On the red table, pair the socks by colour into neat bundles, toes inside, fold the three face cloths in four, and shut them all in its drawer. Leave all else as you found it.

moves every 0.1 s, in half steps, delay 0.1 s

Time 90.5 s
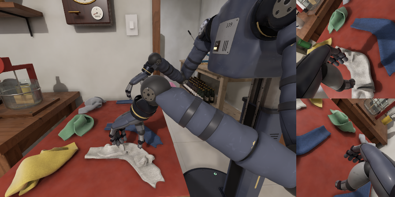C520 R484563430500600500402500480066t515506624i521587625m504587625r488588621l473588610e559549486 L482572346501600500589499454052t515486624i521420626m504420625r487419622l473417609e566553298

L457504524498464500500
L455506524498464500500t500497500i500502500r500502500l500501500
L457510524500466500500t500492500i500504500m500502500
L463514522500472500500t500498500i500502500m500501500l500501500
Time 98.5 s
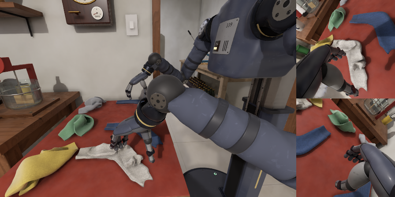C520 R484563430500600500402500480066t515506624i521587625m504587625r488588621l473588610e559549486 L492569329501600500577499436094t515508624i521399625m504399625r487398622l473402605e578544281

L542504468500524500500t500499500
L533504476500520498500
L521504485500514498500
L512504491
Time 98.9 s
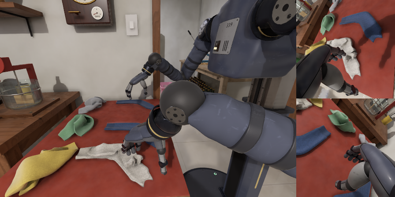C520 R484563430500600500402500480066t515506624i521587625m504587625r488588621l473588610e559549486 L499570324501600499567499426093t515507624i521399625m504399625r487399622l472400604e584538275

L504502496500502500500
L502500500
hold
hold
L494502504500502500500t500498500i500502500m500502500r500502500l500501501
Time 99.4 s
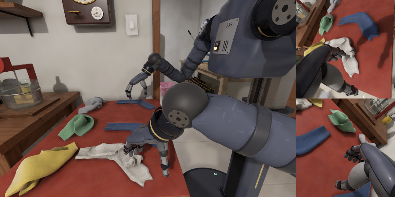C520 R484563430500600500402500480066t515506624i521587625m504587625r488588621l473588610e559549486 L500570323501600499566499425093t515507624i521399625m504399625r487399622l472400604e585538274

L488504509500504500500t500494500i500505500m500505500r500504500l500501500
L481508515500506500500i500505500m500506500r500505500l500502501
L473514520500506500500t500494500i500505500m500506500r500505500l500505502
L469520526500506500500t500495500i500505500m500506500r500505500l500505502
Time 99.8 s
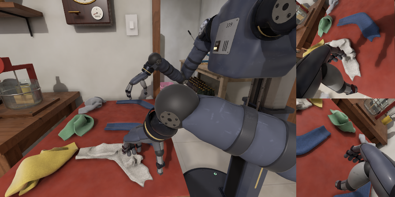C520 R484563430500600500402500480066t515506624i521587625m504587625r488588621l473588610e559549486 L496572326501600499563499422081t515501624i521405625m504405625r487404622l473404607e580540276

L468524530500506500500t500494501i500503501m500502501r500505500
L470528530t500486501i500507501m500504501
L476532529500502500500t500499500i500502500m500501500
L485536519t500503500l499497499e491520527
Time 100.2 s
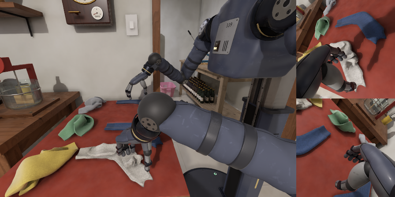C520 R484563430500600500402500480066t515506624i521587625m504587625r488588621l473588610e559549486 L490578332501600499561499421065t515490625i521412626m504409626r487409622l473410609e573544282

L494534508i500498499
L500528502
L500518500
L500508500
